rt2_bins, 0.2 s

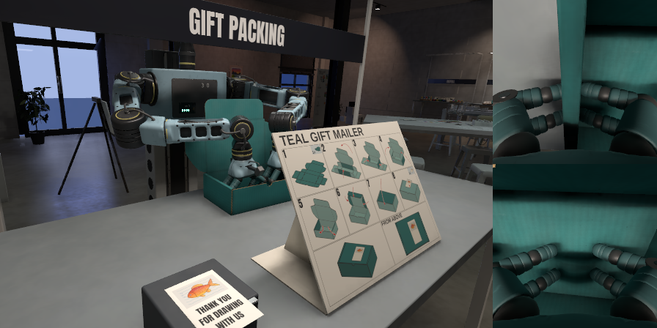R 494 -48 1, 1 9 -100, -2 -100 -9, 39, tips 19 -27 112, 19 28 112, -19 28 112, -19 -27 111. L 500 102 9, 1 7 -100, -5 -100 -7, 6, tips 19 12 106, 19 -10 103, -19 -11 104, -19 10 104. Base. Camera 1175 -595 349, -75 61 -26, 62 78 3

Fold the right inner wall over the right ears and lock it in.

0 128 128 128 128 128 128 158 128 128 128 128 128 128 128 128 128 128 128 128 128 128 123 128 128 128 234 128 129 129 128 127 129 128 127 129 128 129 129 128 128 128
